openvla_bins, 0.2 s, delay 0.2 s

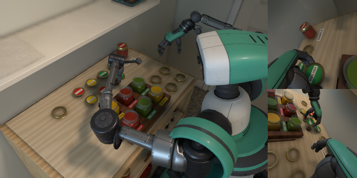R 199 -203 1132, -4 73 69, -99 8 -14, 89, tips 15 -6 125, 24 99 126, 6 99 126, -10 40 66, -22 39 59. L -80 -71 1110, -5 69 73, 10 73 -68, 60, tips 15 -10 124, 24 -85 125, 6 -83 126, -10 -40 64, -22 -39 58. Base. Camera 812, 4 -72 -69

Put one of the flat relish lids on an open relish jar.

128 128 128 128 128 128 237 128 128 128 128 128 128 128 128 128 128 128 128 128 128 128 148 136 97 127 135 134 153 128 128 128 128 128 128 128 128 128 128 128 128 128 128 128 128 128 128
